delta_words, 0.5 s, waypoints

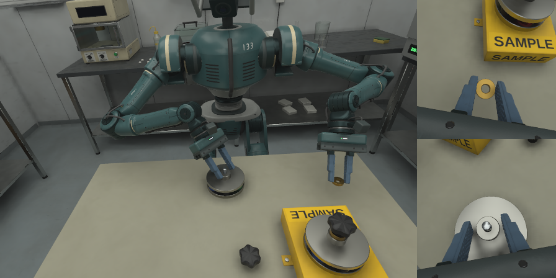R 13 492 536, 46 76 -46, -71 0 -71, 45. L 320 477 462, -15 77 -62, -98 -1 22, 28. Base. Camera 552, -4 57 82, 100 8 0

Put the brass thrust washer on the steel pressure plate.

R left 16 up 45 near 63 ccw 5 tipleft 1 L left 117 up 38 away 28 cw 22 close 10 B500500500
